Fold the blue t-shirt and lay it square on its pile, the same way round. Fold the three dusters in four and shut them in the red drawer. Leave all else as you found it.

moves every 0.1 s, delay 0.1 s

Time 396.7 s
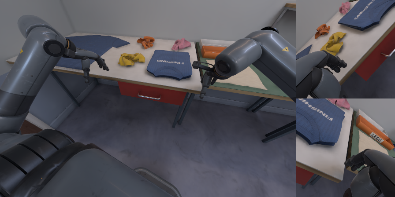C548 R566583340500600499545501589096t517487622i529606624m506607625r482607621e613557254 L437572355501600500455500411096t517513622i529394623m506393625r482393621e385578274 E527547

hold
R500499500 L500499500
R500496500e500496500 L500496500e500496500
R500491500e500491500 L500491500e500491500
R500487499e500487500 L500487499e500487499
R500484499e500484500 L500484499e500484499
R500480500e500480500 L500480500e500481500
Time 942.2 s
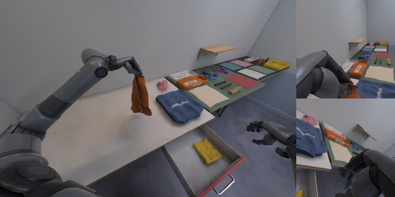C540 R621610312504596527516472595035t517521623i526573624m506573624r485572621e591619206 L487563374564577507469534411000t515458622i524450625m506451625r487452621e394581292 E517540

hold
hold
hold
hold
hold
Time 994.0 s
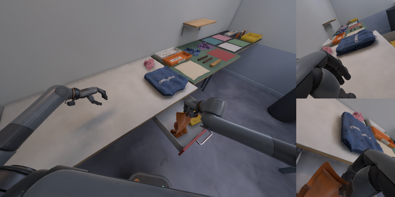C549 R558636336500600499478501598000t515537624i524549625m506550625r487547621e623574245 L427625352535593506444526421028t517476624i526431625m506431624r485431621e380587244 E509549

R489515514502494501500
R489516514502494501500
R489516514503494501500
R489516513503494501500
R489516513502494501500
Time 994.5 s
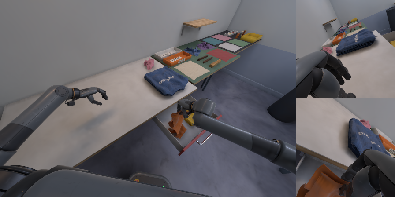C549 R551644344499600504467496594000t515537624i524549624m506550625r487547621e618582251 L427625352535593506444526421028t517476624i526431625m506431624r485431621e381587244 E509549

R489517513502495501500
R489517513503496501500
R490518513503496501500
R490518513502495501500
R491517512502495501500
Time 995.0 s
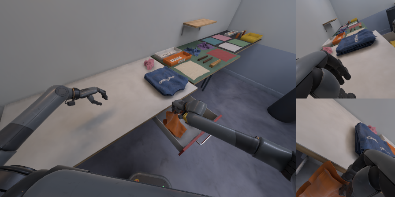C549 R545655352496600508458491590000t515537624i524549624m506550625r487547621e611590258 L427625352535593506444526421028t517476624i526431625m506431624r485431621e381587244 E509549

R494511507
hold
hold
hold
hold
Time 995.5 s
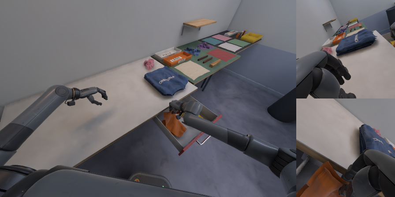C549 R542659355495599509454490588000t515537624i524549624m506550625r487547621e609591259 L427625352535593506444526421028t517476624i526431625m506431624r485431621e381587244 E509549

hold
hold
hold
hold
hold
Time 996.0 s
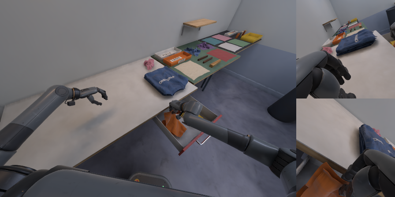C549 R543658355495599509455490588000t515537624i524549624m506550625r487547621e609591259 L427625352535593506444526421028t517476624i526431625m506431624r485431621e381587244 E509549

hold
hold
hold
R503488495499502500500
R507477490498504499500
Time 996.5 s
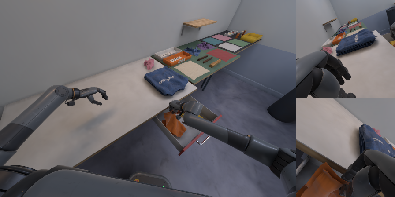C549 R543658355495599509455490588000t515537624i524549624m506550625r487547621e609591259 L427625352535593506444526421028t517476624i526431625m506431624r485431621e381587244 E509549

R509471488498504499500e514483493
R508471488498504499500e514481494
R508469489498505499500
R508468489498505499500
R508466488497506499500
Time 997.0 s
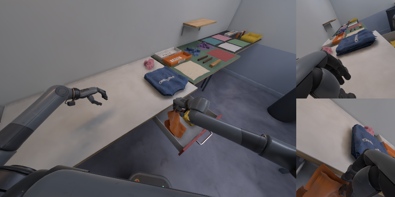C549 R547644349497600506462493592000t515537624i524549624m506550625r487547621e616583256 L427625352535593506444526421028t517476624i526431625m506431624r485431621e380587244 E509549

R508464488497507499500
R508461488498507499500
R508460488498507499500
R507461489497507500500
R505462491497507500500e506477500
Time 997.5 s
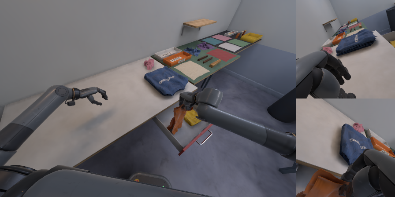C549 R552624342500600503474497596000t515537624i524549624m506550625r487547621e622573252 L427625352535593506444526421028t517476624i526431625m506431624r485431621e381587244 E509549

R503462493498506500500e505479500
R500462495499504500500e503481502
R498463495500503500500e501482504
R497465495500503499500
R495471495500503500500
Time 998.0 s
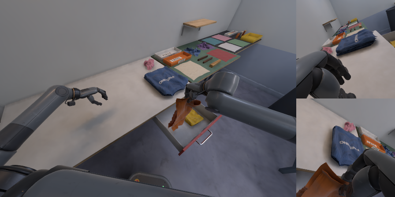C549 R553604339500600500484500599000t515537624i524549624m506550625r487547621e624562252 L427625352535593506444526421028t517476624i526431625m506431624r485431621e381587244 E509549

R492476495500503500500
R485483495500503500500
R475489493500503500500
R464492491500503500500
R455493490499503500500
